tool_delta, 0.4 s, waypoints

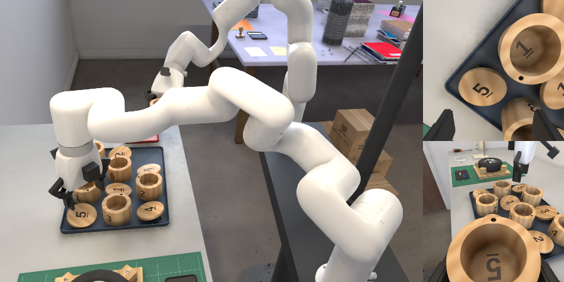R -121 588 998, -12 39 -91, -99 0 13, 74. L -278 644 643, -2 100 2, 61 0 80, 83. Camera 734, 4 58 82, 100 -7 0

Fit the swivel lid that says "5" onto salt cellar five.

R500500500500500500490 L497484508502497494501
